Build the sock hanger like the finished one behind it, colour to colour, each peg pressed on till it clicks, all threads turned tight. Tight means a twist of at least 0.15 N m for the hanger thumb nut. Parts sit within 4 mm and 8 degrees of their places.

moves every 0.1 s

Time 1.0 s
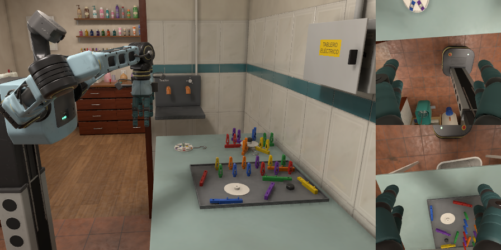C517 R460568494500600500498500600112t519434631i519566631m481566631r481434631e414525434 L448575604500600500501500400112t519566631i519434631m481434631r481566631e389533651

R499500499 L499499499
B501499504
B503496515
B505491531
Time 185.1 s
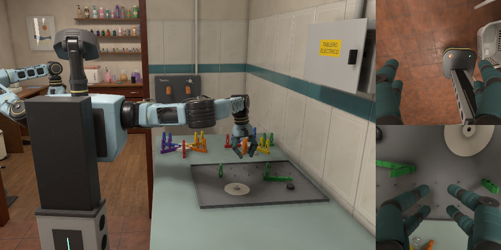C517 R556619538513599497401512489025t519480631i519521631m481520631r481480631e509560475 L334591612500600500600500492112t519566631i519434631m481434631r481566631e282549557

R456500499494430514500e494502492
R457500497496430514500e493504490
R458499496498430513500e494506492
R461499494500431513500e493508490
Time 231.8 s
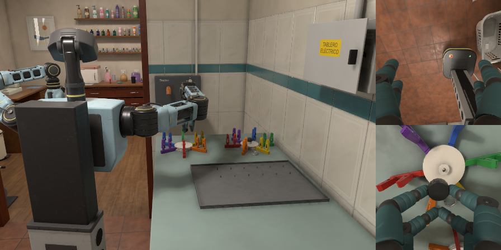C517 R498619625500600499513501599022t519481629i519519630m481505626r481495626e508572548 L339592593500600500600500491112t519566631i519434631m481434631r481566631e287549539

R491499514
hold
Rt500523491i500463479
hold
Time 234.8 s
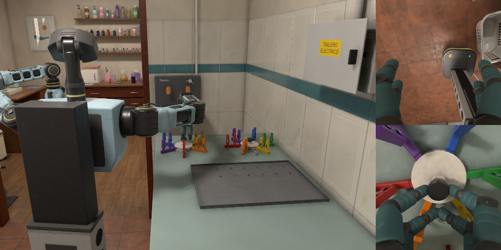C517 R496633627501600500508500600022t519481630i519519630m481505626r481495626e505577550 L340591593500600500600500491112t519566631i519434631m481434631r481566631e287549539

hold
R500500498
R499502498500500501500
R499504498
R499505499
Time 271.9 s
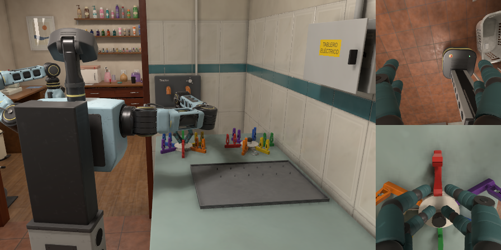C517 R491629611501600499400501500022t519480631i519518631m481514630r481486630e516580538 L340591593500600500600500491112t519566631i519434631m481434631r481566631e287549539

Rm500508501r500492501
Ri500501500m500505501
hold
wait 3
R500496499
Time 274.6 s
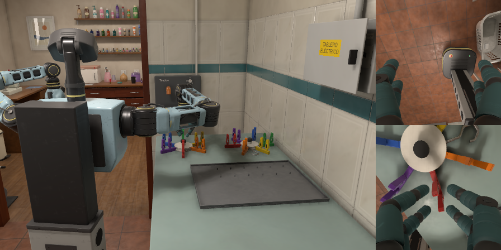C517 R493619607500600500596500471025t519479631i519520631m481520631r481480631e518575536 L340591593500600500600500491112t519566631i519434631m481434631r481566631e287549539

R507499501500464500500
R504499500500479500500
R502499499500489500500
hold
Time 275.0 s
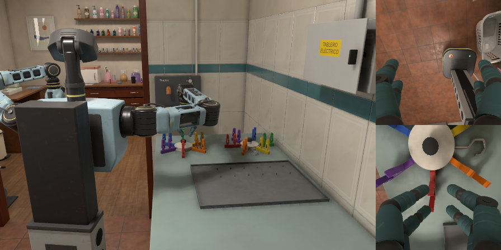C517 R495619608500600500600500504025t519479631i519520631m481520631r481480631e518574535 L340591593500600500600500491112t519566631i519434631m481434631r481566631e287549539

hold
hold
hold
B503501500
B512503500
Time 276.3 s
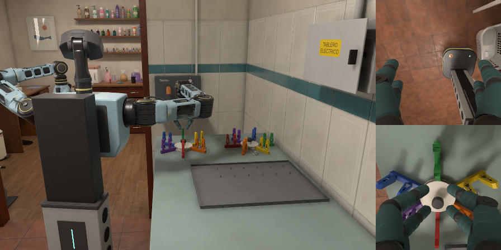C517 R491619641500600500600500504025t519479631i519520631m481520631r481480631e515574567 L335592627500600500600500491112t519566631i519434631m481434631r481566631e282549571

hold
hold
hold
hold
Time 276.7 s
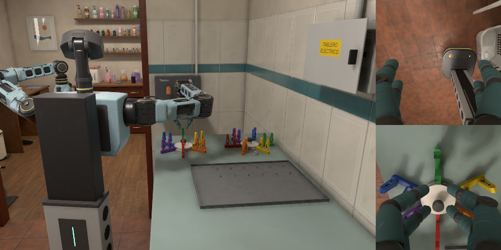C517 R491619642500600501600500504025t519479631i519520631m481520631r481480631e514574569 L335591627500600500600500491112t519566631i519434631m481434631r481566631e282549573

hold
hold
hold
hold
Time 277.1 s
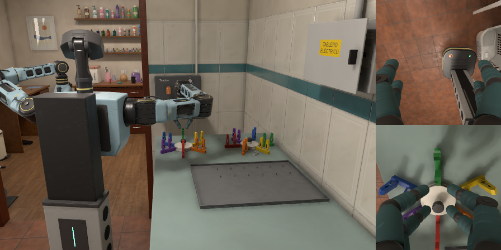C517 R491619643500600500600500504025t519479631i519520631m481520631r481480631e514574570 L335592628500600500600500491112t519566631i519434631m481434631r481566631e282549573

hold
R500505499
R500512500
R500521501
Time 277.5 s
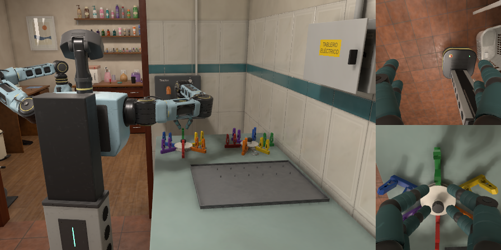C517 R491620643500600500600500504025t519479631i519520631m481520631r481480631e514575570 L335591628500600500600500491112t519566631i519434631m481434631r481566631e282549573

R500525500500499500500
R500523499
R500517498
R500510498
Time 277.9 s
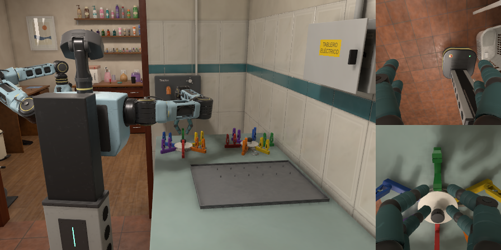C517 R491628643500600500600500505025t519479631i519520631m481520631r481480631e514577570 L335591628500600500600500491112t519566631i519434631m481434631r481566631e282549573

R500505499
hold
Rt500505500i500494499m500495500r500504500
hold
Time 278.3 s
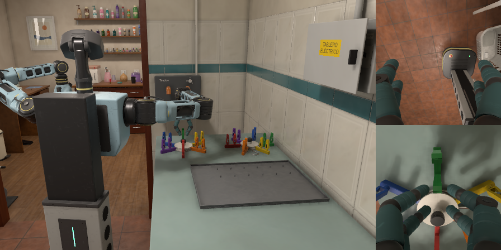C517 R491629643500600500600500505023t519480631i519520631m481519631r481481631e514578569 L335591628500600500600500491112t519566631i519434631m481434631r481566631e282549573

Rt500505500i500494500m500495500r500504500
Rt500505500i500495500m500495500r500504500
Rt500505500i500496500m500495500r500504500
Rt500505500i500496500m500495500r500504500
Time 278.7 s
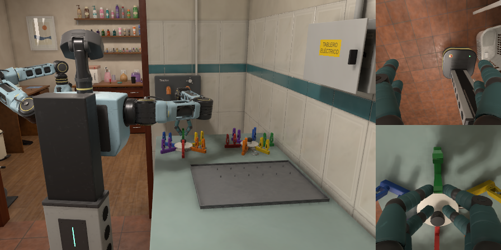C517 R491629643500600500600500505010t519487631i519513631m481513631r481486631e514578569 L335591628500600500600500491112t519566631i519434631m481434631r481566631e282549573

Rt500499500i500499500r500504500
Rt500502499i500497499m500498499r500501500
Rt500505498i500492497m500495497r500504498
Ri500493497r500504498
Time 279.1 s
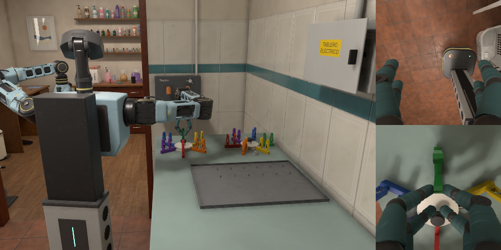C517 R491629643500600500600500505009t519488631i519512631m481509630r481489630e514578569 L335591628500600500600500491112t519566631i519434631m481434631r481566631e282549573

Ri500493497m500496498
hold
hold
Rm500499500
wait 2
R500499499500502500500
R501499499500503500500
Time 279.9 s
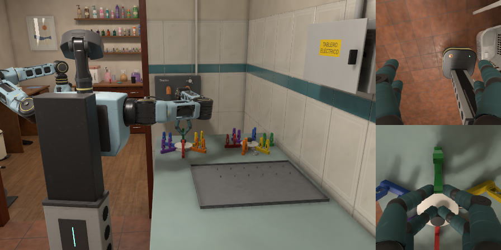C517 R491629643500600500600500505008t519488631i519512631m481506629r481491629e514578569 L335591628500600500600500491112t519566631i519434631m481434631r481566631e282549573

R501499499500505500500
R501499499500505500500
hold
hold
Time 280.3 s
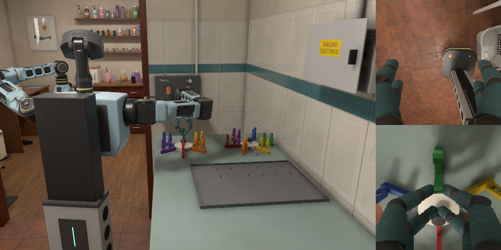C517 R491629643500600500600500500008t519488631i519512631m481506629r481491629e514578569 L335591628500600500600500491112t519566631i519434631m481434631r481566631e282549573

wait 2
Rt500502499i500497499
Rt500499500i500499500m500499500r500499500
Rt500498500i500502500m500502500r500498500
Rt500496500i500504500m500505500r500495500
Rt500493500i500508500m500511501r500492501
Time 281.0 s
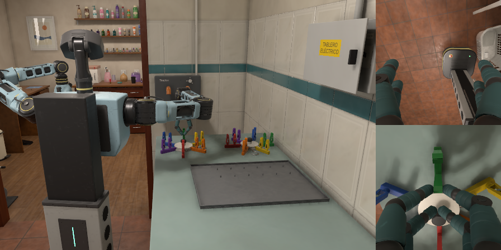C517 R491629643500600500600500499013t519485631i519514631m481508629r481489629e514578570 L335591628500600500600500491112t519566631i519434631m481434631r481566631e282549573

Rm500511502r500492502
Rm500509502r500493502
Ri500502500
Rm500503501
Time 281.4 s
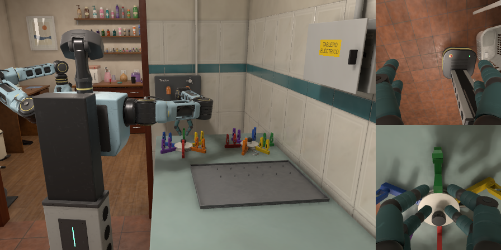C517 R491629643500600500600500499025t519479631i519521631m481519631r481481631e514578569 L335591628500600500600500491112t519566631i519434631m481434631r481566631e282549573

Rm500502500r500498500
R500498499
R500495499
R500490499
R500483498
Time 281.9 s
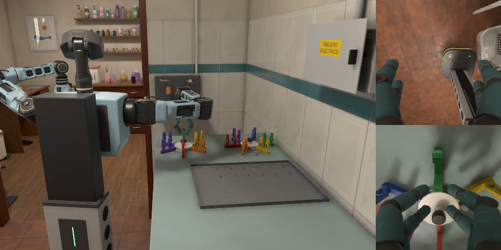C517 R491628643500600500600500499025t519479631i519521631m481520631r481480631e514577570 L335591628500600500600500491112t519566631i519434631m481434631r481566631e282549573

R499477498501498500500
R497474496501494499500
R493476494500485499500
R488481491500474500500
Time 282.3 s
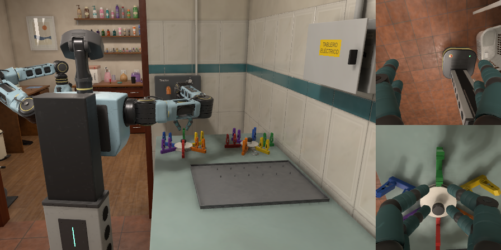C517 R490621642501600501600499506025t519479631i519521631m481520631r481479631e514575569 L335591628500600500600500491112t519566631i519434631m481434631r481566631e282549573

R483487487499462500500
R478493485499450500500
R476497484500444499500
R475500485500445500500
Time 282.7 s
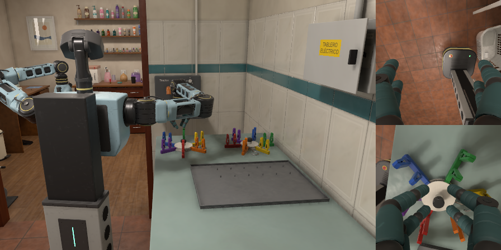C517 R484618638501600500585499553025t519479631i519521631m481520631r481479631e515574569 L335591628500600500600500491112t519566631i519434631m481434631r481566631e282549573

R478501487500452500500
R482502490499462500500
R487503493499474500500
R493503496499485500500
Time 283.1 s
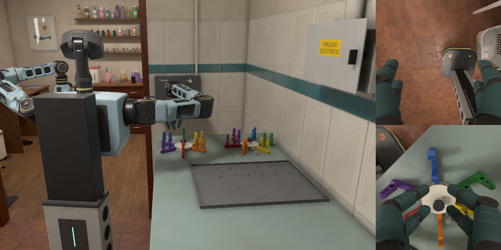C517 R478618635501600501552499586025t519479631i519521631m481520631r481479631e515575569 L335591628500600500600500491112t519566631i519434631m481434631r481566631e282549573

R497503498500493500500
R499501498
hold
hold
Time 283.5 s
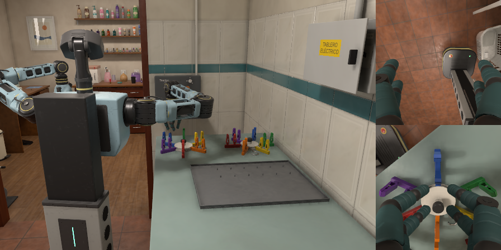C517 R477619635501600501546499589025t519479631i519521631m481520631r481479631e515575569 L335591628500600500600500491112t519566631i519434631m481434631r481566631e282549573

hold
R500505499
R500512499500500501500
R501521499
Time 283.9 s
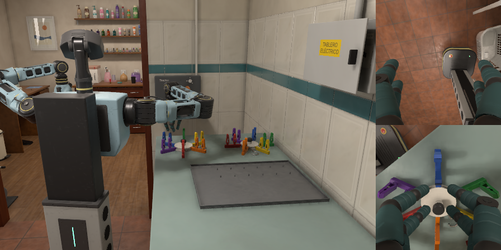C517 R477621635501600500546499589025t519479631i519521631m481520631r481479631e515576569 L335591628500600500600500491112t519566631i519434631m481434631r481566631e282549573

R501526499
R501524499
R500518499e500501500
Re500500500
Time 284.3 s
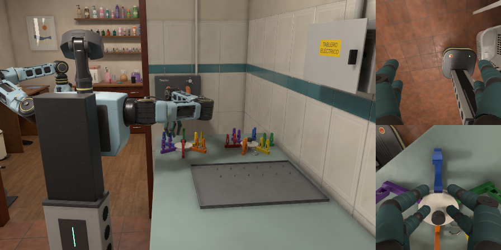C517 R477629635500600500546500589025t519479631i519521631m481520631r481479631e515578568 L335591628500600500600500491112t519566631i519434631m481434631r481566631e282549573

R500504499500500500500
hold
Rt500505500i500494500m500496500r500505500
hold
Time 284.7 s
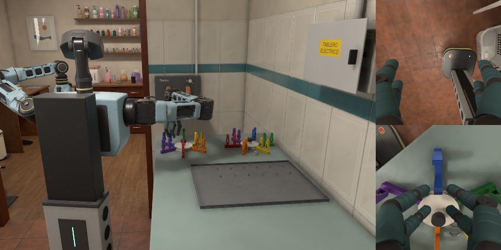C517 R477629635500600500546500589021t519482631i519518631m481519631r481481631e515578568 L335591628500600500600500491112t519566631i519434631m481434631r481566631e282549573

Rt500505500m500496500r500505500
Rt500505500i500494500m500496500r500505500
Rt500505500i500494500m500496500r500505500
Rt500505500m500496500r500505500
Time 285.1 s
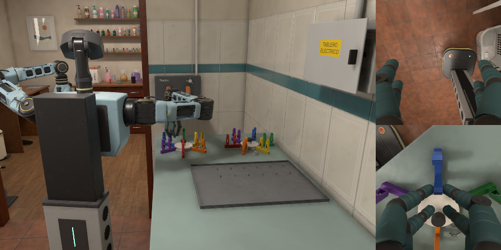C517 R477629635500600500546500589010t519487631i519513632m481514631r481487631e515578568 L335591628500600500600500491112t519566631i519434631m481434631r481566631e282549573

Rt500501500i500499500m500496500r500504500
Rt500502499i500496498m500499499r500502499
Rt500505498i500491496m500495498r500505497
hold
Rt500506498r500504499
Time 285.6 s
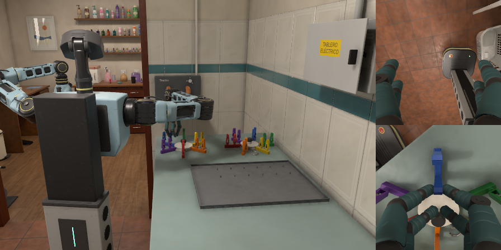C517 R477629635500600500546500589008t519488631i519512631m481510630r481492630e515578568 L335591628500600500600500491112t519566631i519434631m481434631r481566631e282549573

hold
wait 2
R500499499500501500500
R500499500500502500500
R500499500500503500500
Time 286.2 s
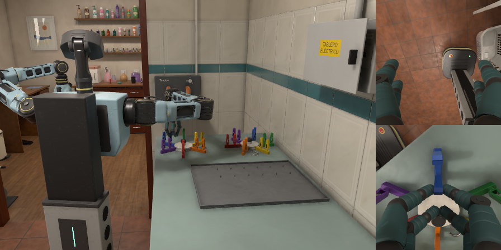C517 R477629635500600500547500588008t519488631i519512631m481508629r481494629e515578568 L335591628500600500600500491112t519566631i519434631m481434631r481566631e282549573

R500500500500503500500
R500500500500503500500
hold
R500499499
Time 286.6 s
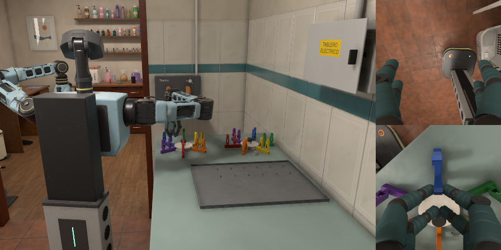C517 R477629635500600500550500587008t519488631i519512631m481508629r481494629e515578568 L335591628500600500600500491112t519566631i519434631m481434631r481566631e282549573

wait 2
Rt500503499i500496499
Rt499500500i500499500m500499500r500499500
Rt500498500i500502500m500502500r500498500
Rt500496500i500504500m500505500r500495500
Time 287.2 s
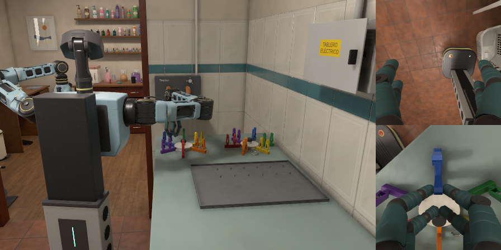C517 R477629635500600500550500587010t518487632i519513632m481509629r481493630e515578568 L335591628500600500600500491112t519566631i519434631m481434631r481566631e282549573

Rt500491500i500509500m500509501r500489501
Rt500493499i500507499m500509501r500489501
Rm500507501r500491501
Rt500499500
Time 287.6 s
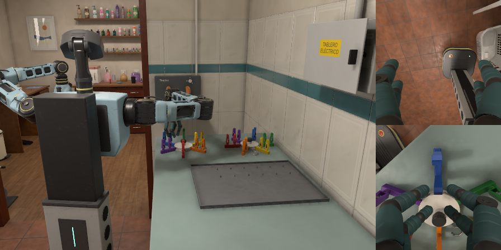C517 R477629635500600500550500587025t518479631i519520631m481518630r481482630e515578568 L335591628500600500600500491112t519566631i519434631m481434631r481566631e282549573

Rm500503501
hold
R500497499
R500493499r500499500
R500487497500497500500
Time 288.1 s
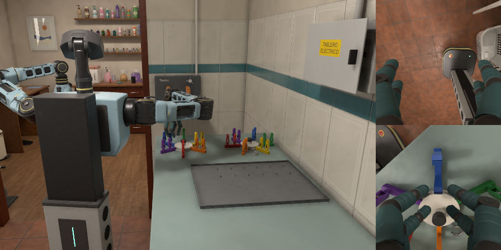C517 R477629635500600500550500587026t518479631i519521631m481520631r481480631e515578568 L335591628500600500600500491112t519566631i519434631m481434631r481566631e282549573

R501481495501493500500
R501477489501484498500
R501476483502472497500
R500480475502459495500
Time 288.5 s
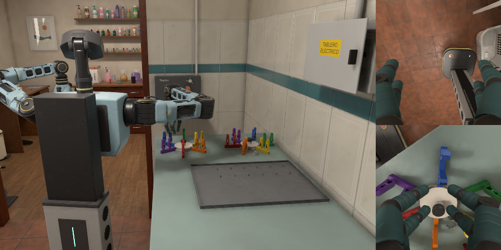C517 R477622633502600501536498593026t518479631i519521631m481520631r481479631e516576567 L335591628500600500600500491112t519566631i519434631m481434631r481566631e282549573

R499486469502447493500
R498492466501442491500
R496495467500443491500
R496497472499452492500
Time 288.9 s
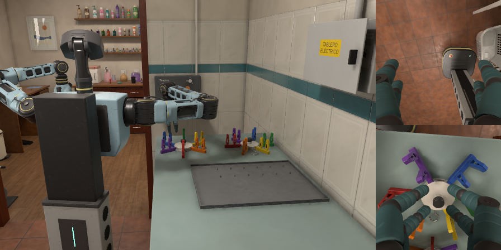C517 R476618623508599507476496597026t518479631i519521631m481520631r481479631e519574560 L335591628500600500600500491112t519566631i519434631m481434631r481566631e282549573

R496499479498464494500
R498500486498477496500
R498500492
R499499496499495499500
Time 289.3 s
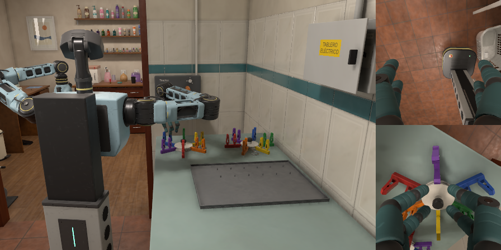C517 R475618618512599508446499584026t518479631i519521631m481520631r481479631e521574557 L335591628500600500600500491112t519566631i519434631m481434631r481566631e282549573

hold
hold
R500500499
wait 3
R500500499
hold
hold
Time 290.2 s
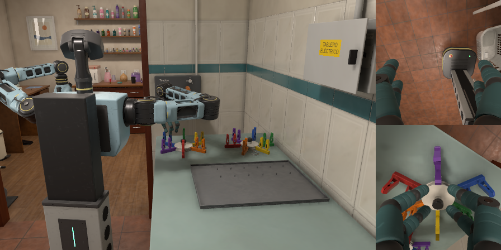C517 R475618617512599508445500583026t518479631i519521631m481520631r481479631e520574557 L335591628500600500600500491112t519566631i519434631m481434631r481566631e282549573

R501506499
R501512500
R502521501
R503525501
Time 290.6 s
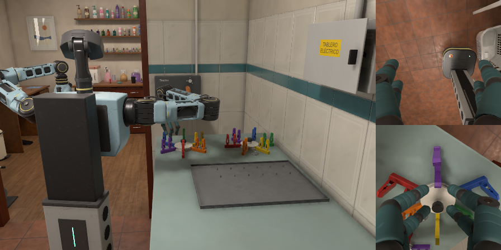C517 R476623618512599508445500583026t518479631i519521631m481520631r481479631e521575557 L335591628500600500600500491112t519566631i519434631m481434631r481566631e282549573

R503524501
R502518500
R501511500
hold
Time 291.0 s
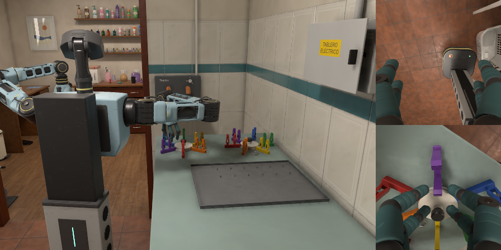C517 R476629618512599508445500584026t518479631i519521631m481520631r481479631e521577557 L335591628500600500600500491112t519566631i519434631m481434631r481566631e282549573

hold
Rt500506500i500496500m500495500r500504500
hold
Rt500506500m500495500
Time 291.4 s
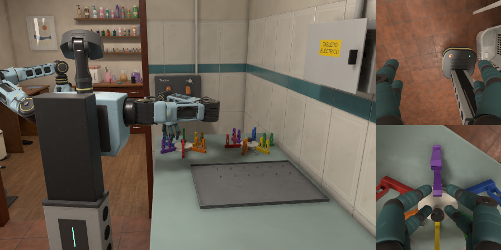C517 R476629618512599508445500583018t518484631i519518631m481517631r481482631e521577557 L335591628500600500600500491112t519566631i519434631m481434631r481566631e282549573

Rt500506500i500496501m500495500r500504501
Rt500506500i500496501m500495500r500504501
Ri500496500m500495500r500505500
Ri500494500r500506500
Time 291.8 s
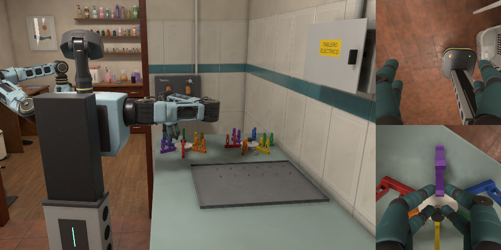C517 R476629618512599508445500583010t518489632i519515632m481511631r481487631e521577557 L335591628500600500600500491112t519566631i519434631m481434631r481566631e282549573

Rt500503498i500495498m500497498r500504498
Rt500505497i500493497m500495497r500506497
hold
Rt500506498i500492497m500496499r500504499
hold
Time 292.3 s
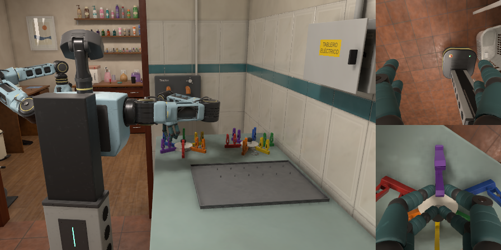C517 R476629618512599508445500583008t518490631i519514631m481507629r481493629e521577557 L335591628500600500600500491112t519566631i519434631m481434631r481566631e282549573

hold
hold
hold
R500498499
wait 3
R499499499
R499499499500501500500
hold
